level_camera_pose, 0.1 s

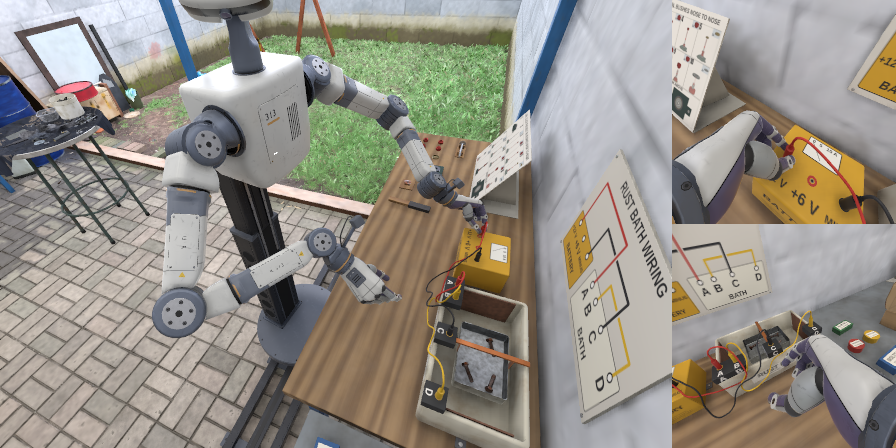R 105 676 462, 64 72 27, 38 1 -93, 30, tips 15 16 124, 15 78 125, 6 43 74, -10 40 66, -21 39 60. L 442 759 738, 33 67 -66, -89 -1 -46, 1, tips 16 -37 124, 15 -61 126, 6 -45 64, -10 -42 57, -22 -41 52. Base. Camera 891, -4 69 72, 100 5 0
R526669365564572527538501407030t500500500i500500500m500500500r500500500l500500500 L610690434533567434411499454001t500500500i500500500m500500500r500500500l500500500 B500500500

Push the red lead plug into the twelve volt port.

R526669365564572527538501407029r500499500 L610690434533568434411499454000t501487496i503515495l501500500
